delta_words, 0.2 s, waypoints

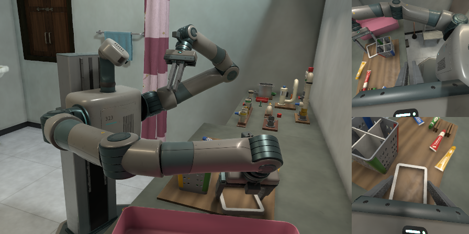R 208 459 702, 1 81 59, 100 0 -1, 117. L -7 215 1063, -22 80 -56, -93 0 36, 14. Base. Camera 486, 1 30 95, 100 -4 0

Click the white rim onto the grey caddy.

R up 17 near 1 close 10 L right 0
